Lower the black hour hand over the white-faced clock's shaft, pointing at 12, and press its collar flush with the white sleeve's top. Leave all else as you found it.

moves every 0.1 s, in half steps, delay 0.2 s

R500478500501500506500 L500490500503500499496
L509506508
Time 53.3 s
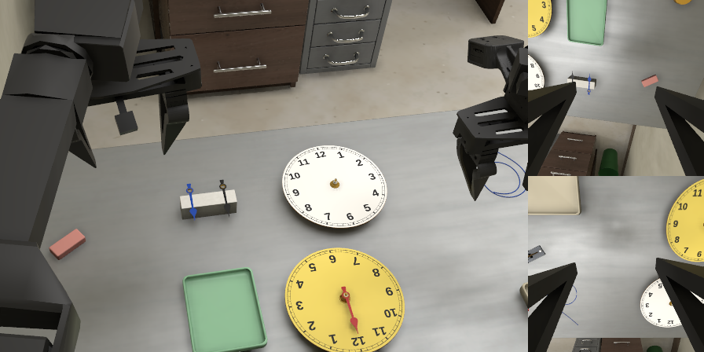C551 R572647367501600500404501473066 L470626357500600499404500474066

L520530521497502501495
L536556536496502502500
L551576546493502503495
L560584558496504502500
L567588569496504502496
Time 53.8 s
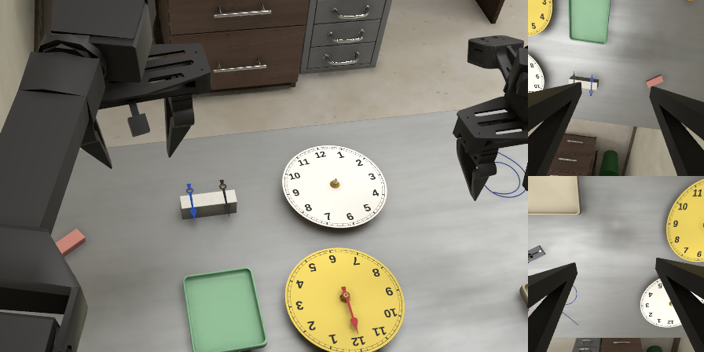C551 R572647367501600500404501473066 L473631361499600498403499474053

L566590574
L566588574499504502496
L564586570499504502500
L561586568499506502500
L556582564
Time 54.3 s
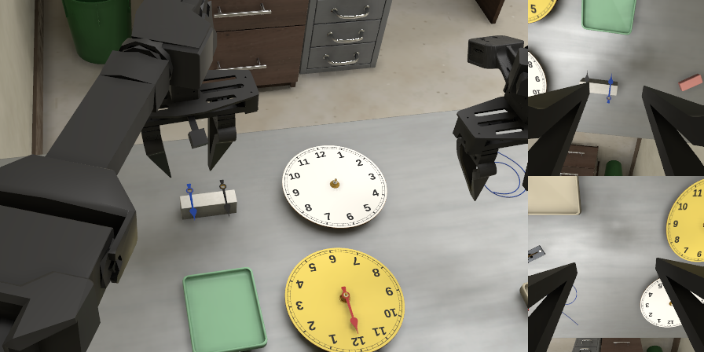C551 R572647367501600500404501473066 L486651374498600493403496476044

L552574559500504500500
L546560550
L540546541500502500500
L530528530
hold
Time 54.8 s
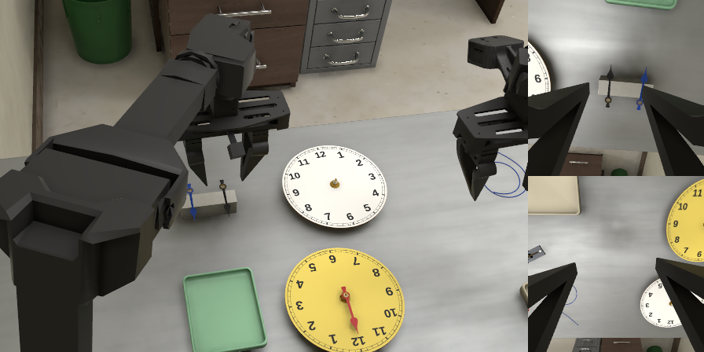C551 R572647367501600500404501473066 L494665383496599490402494479044

L513498513
hold
L508490510506500499486
L502504504
L495528497502504501484
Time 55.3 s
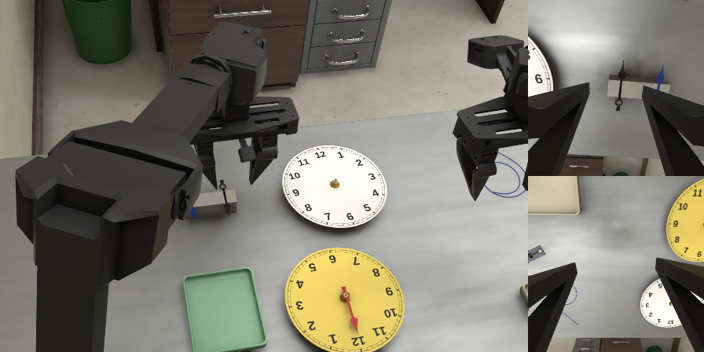C551 R572647367501600500404501473066 L496669385496599489402494479044

L488546489
L487552487499506502500
L488540492501504503500
L492524497
L496508499502502501500
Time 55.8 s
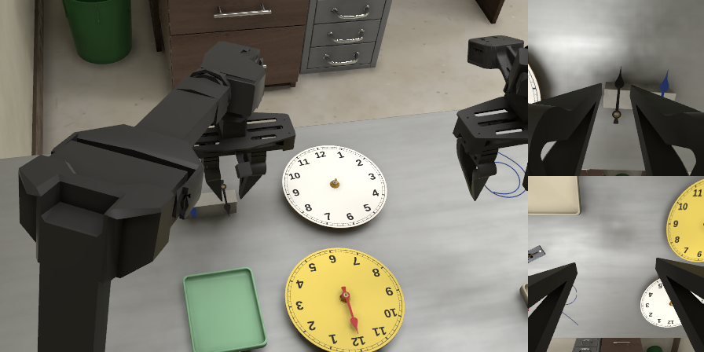C551 R572647367501600500404501473066 L495676384495599489402493481024

hold
L499498502501500498497
L499498502503500499500
L498502503504502498494
L498504503506502499500
L498506503506502499493
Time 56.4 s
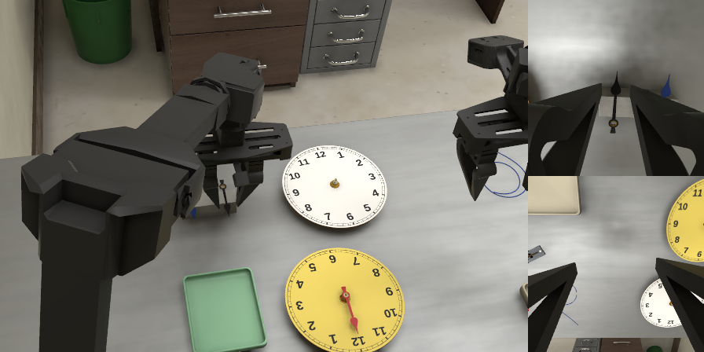C551 R572647367501600500404501473066 L495678383494599489402492482024

L498506503
L498504503506500499500
L498502503
hold
hold
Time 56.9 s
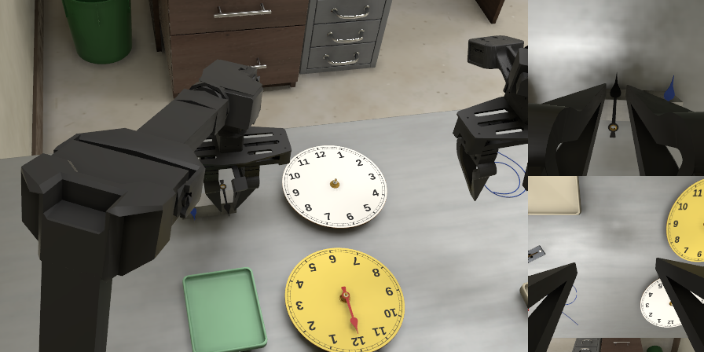C551 R572647367501600500404501473066 L495680383495599491402493483017

hold
L499494502503500499497
hold
L499494502503500499497
L498492503
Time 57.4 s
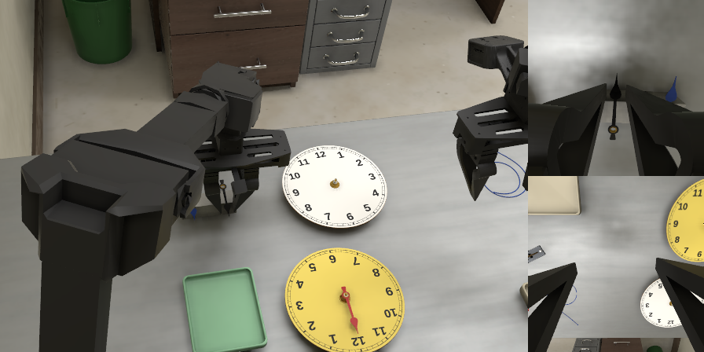C551 R572647367501600500404501473066 L495681383495600492402494483014

L498492503503500499497
hold
hold
hold
hold
hold
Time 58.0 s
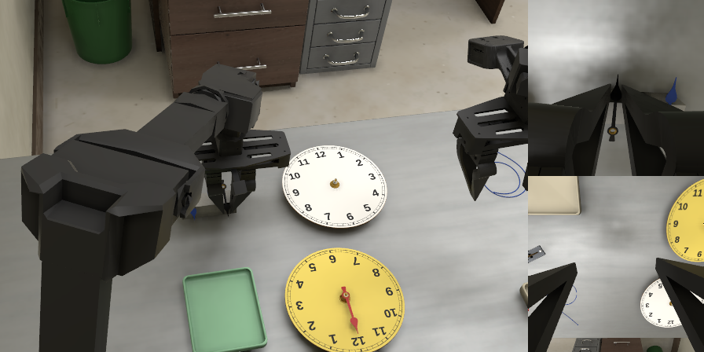C551 R572647367501600500404501473066 L494681383495600492402493483009

L501448506507500497500
L504410508509504497500
L513380513511520495500
L524370521513542492500
L533408522508562491500
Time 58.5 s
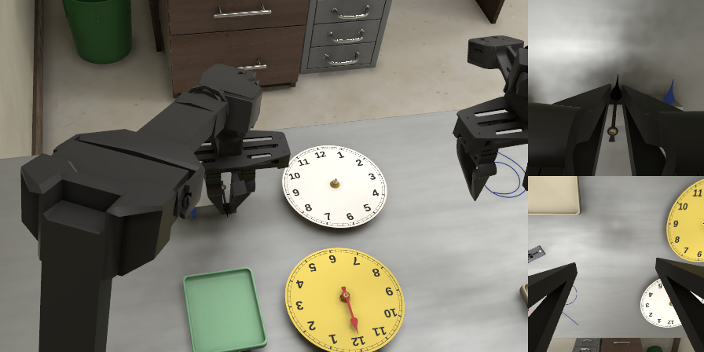C551 R572647367501600500404501473066 L494678383494599490402493484009

L538450523506576492500
L541474525506582492500
L543486526503584492500
L543490526503584492500
L543488529504584493500
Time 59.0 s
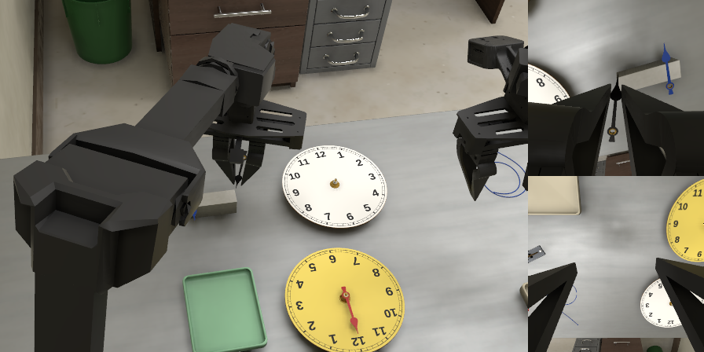C551 R572647367501600500404501473066 L499668386496600494403497523009

L543488529504584493500
L541488528506584494500
L540488527506584494500
L540486527506584494500
L540486530506586494500
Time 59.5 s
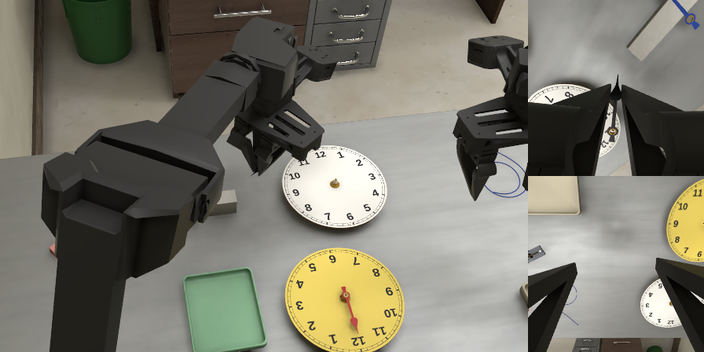C551 R572647367501600500404501473066 L506668390497600497432500573009

L540488530506586494500
L540488527507586497500
L540486527507584497500
L540484527507584497500
L539484529508584498500
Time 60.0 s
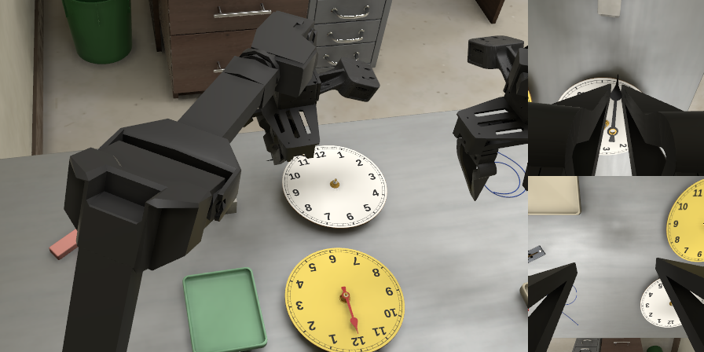C551 R572647367501600500404501473066 L512668395499600500484500599009

L539484529508586498500
L541484528508586498500
L541484528508586498500
L541484525509584501500
L539484524509584501500
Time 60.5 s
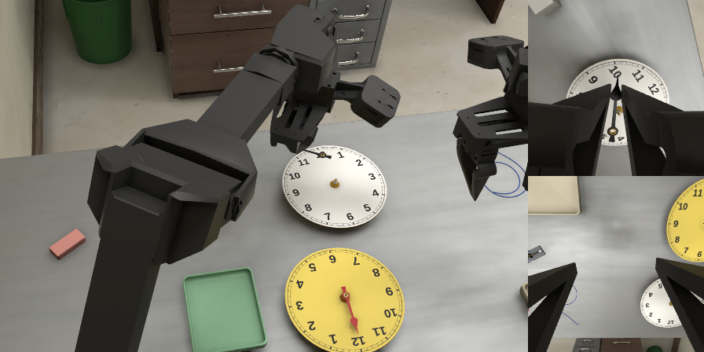C551 R572647367501600500404501473066 L519668400500600503542497590009

L539482524509582501500
L538484523509576501500
L535488524509566501500
L535500524509548501500
L531508521507530500500
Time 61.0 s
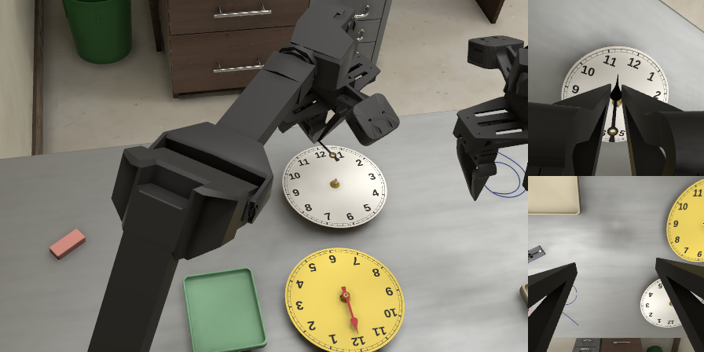C551 R572647367501600500404501473066 L525668404502600506585496552009

L525506517
hold
hold
hold
L504482501510502500500
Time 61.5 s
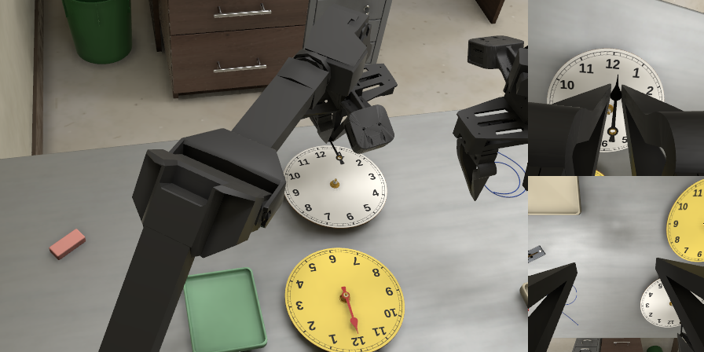C551 R572647367501600500404501473066 L530671407502600507594496533008

L504480498513504502500
L504486493517504504500
L506476494517504504500
L508464498
hold
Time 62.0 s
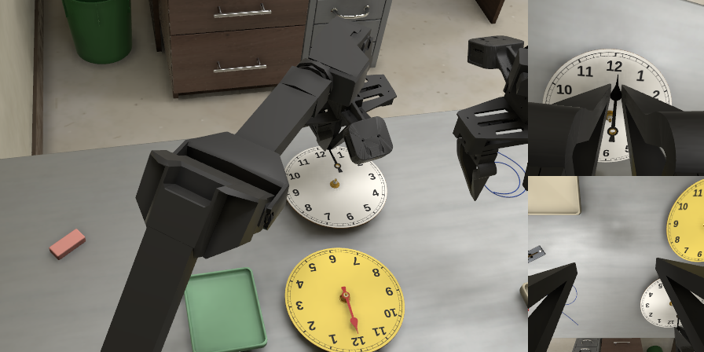C551 R572647367501600500404501473066 L530676406499600509595498532008

hold
L506446506
L504446508
L502450508
L499456512
L498458511
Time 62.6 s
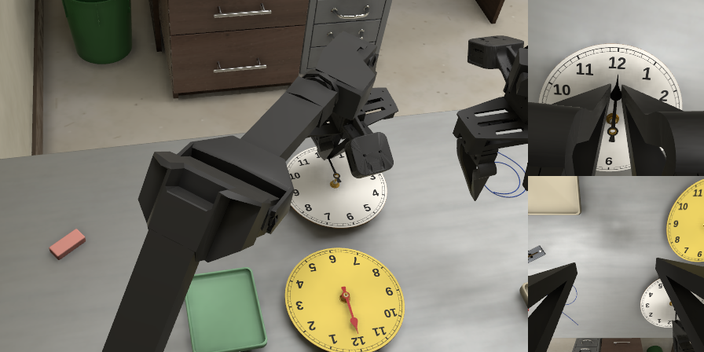C551 R572647367501600500404501473066 L530678405497599511595500530009

L498458511511498495500
hold
hold
L502450508
hold
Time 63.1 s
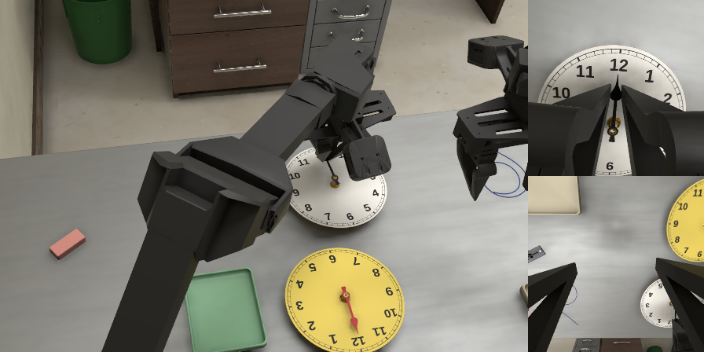C551 R572647367501600500404501473066 L529679405497599511595500530009

hold
L507448507509500494500
L511448505510502492500
L511450505
L511452505
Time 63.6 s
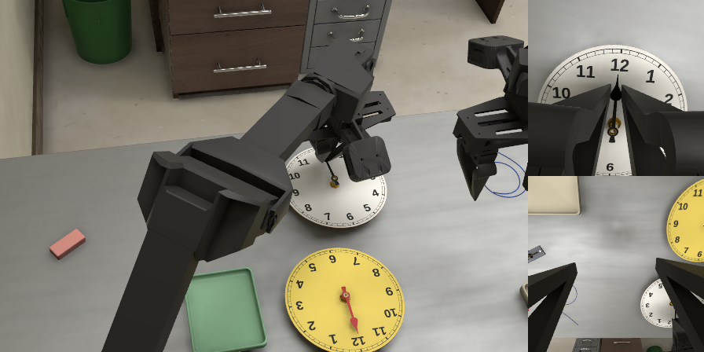C551 R572647367501600500404501473066 L529680405497599511595500531009

hold
L508450506
hold
hold
L507448507
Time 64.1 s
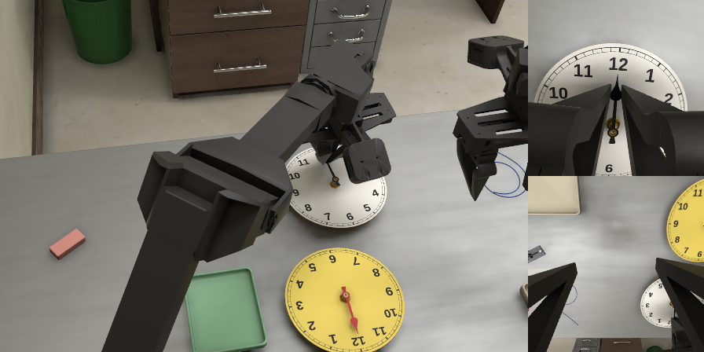C551 R572647367501600500404501473066 L530680405497599511595499530008

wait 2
L507450507511502495500
L507450507512502496500
L507452507
hold
L507450507
hold
L507448507
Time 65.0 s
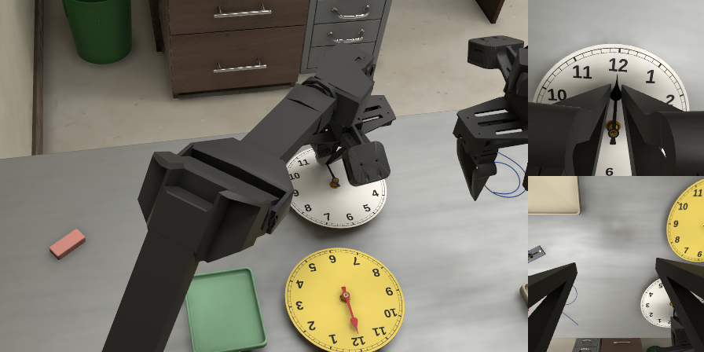C551 R573647367501600500404501473066 L530681405497599512596500530008

hold
L503472507505500496500
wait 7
L503472507505500496515
hold
hold
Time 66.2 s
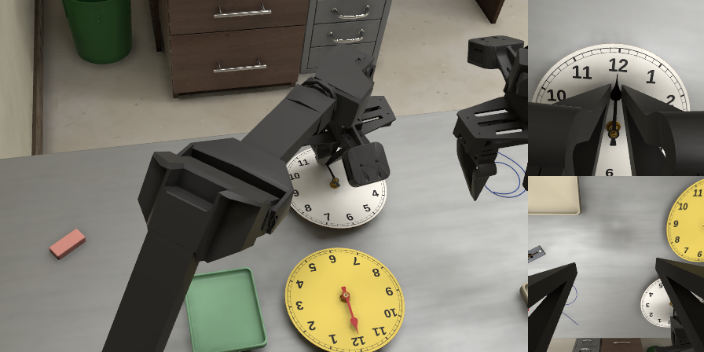C551 R573647367501600500404501473066 L530681405497599512596499530008

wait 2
L506448506509500497500
L511412505511502495497
L517392492505502496500
L524386475499504494500
L524406461492504494497
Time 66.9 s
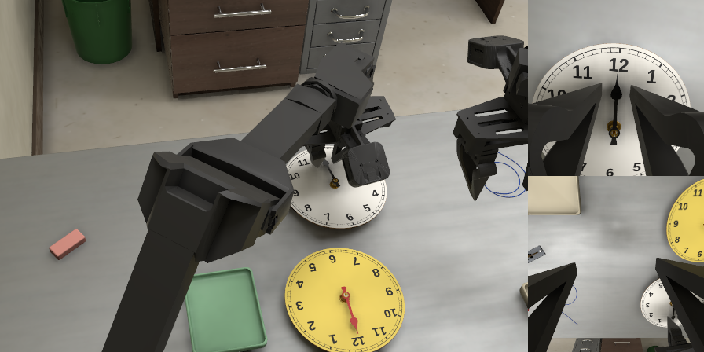C551 R573647367501600500404501473066 L529681404496599512596500529023

L520440453486504495500
L516460462489504498497
L513464480498502496500
L511466495503502495497
hold
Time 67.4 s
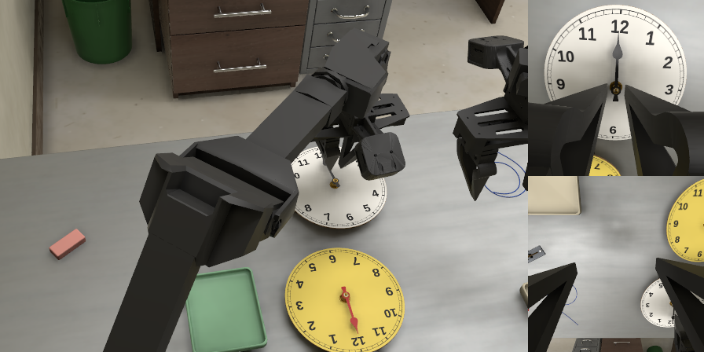C551 R573647367501600500404501473066 L532675397495600501596504528014

L506466502506502494497
hold
hold
L502468504508500496500
L499474504506498494500
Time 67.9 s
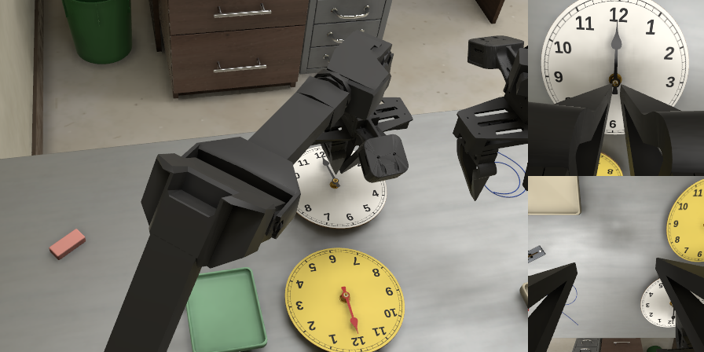C551 R573647367501600500404501473066 L533675396496600500596504527007

L499476504
L501476506506496494500
L501476506
L503476507
L501476506508498496500
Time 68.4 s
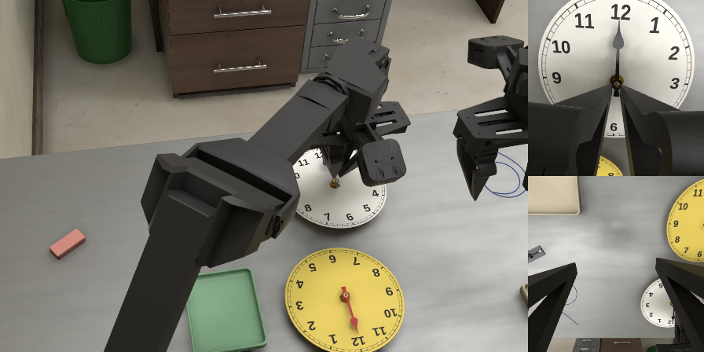C551 R573647367501600500404501473066 L532677396496600499596504527007

hold
hold
hold
hold
hold
